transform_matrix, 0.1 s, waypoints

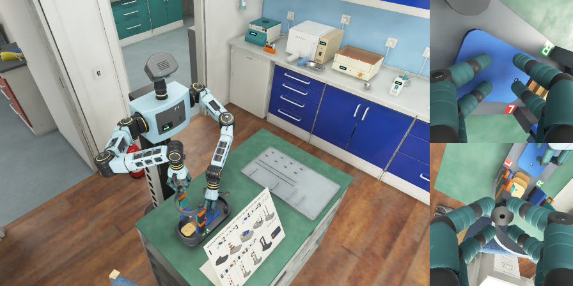R 464 -244 308, 0 0 -100, 85 53 0, 11, tips 19 -14 130, 19 13 129, -19 14 129, -19 -14 129. L 537 -126 60, 24 -39 -89, 46 -76 45, 22, tips 19 20 132, 19 -18 131, -19 -18 131, -19 20 131. Base. Camera 1158 -712 1314, -52 53 -67, 71 70 -1
right matrix: -0.530 0.848 0.000 0.464 0.848 0.530 -0.004 -0.244 -0.003 -0.002 -1.000 0.308; gripper: 0.011; thumb: 0.019 -0.014 0.130; index: 0.019 0.013 0.129; middle: -0.019 0.014 0.129; ring: -0.019 -0.014 0.129
left matrix: 0.856 0.460 0.236 0.537 0.517 -0.763 -0.388 -0.126 0.002 0.454 -0.891 0.060; gripper: 0.022; thumb: 0.019 0.020 0.132; index: 0.019 -0.018 0.131; middle: -0.019 -0.018 0.131; ring: -0.019 0.020 0.131
base: 0.000 0.000 0.000

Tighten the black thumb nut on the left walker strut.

right matrix: -0.532 0.847 -0.001 0.465 0.847 0.532 -0.003 -0.245 -0.002 -0.002 -1.000 0.302; gripper: 0.002; thumb: 0.019 -0.009 0.131; index: 0.019 0.008 0.131; middle: -0.019 0.011 0.131; ring: -0.019 -0.011 0.131
left matrix: 0.856 0.460 0.237 0.537 0.517 -0.762 -0.389 -0.126 0.002 0.455 -0.890 0.055; gripper: 0.031; index: 0.019 -0.027 0.133; middle: -0.019 -0.029 0.133
base: 0.000 0.000 0.001
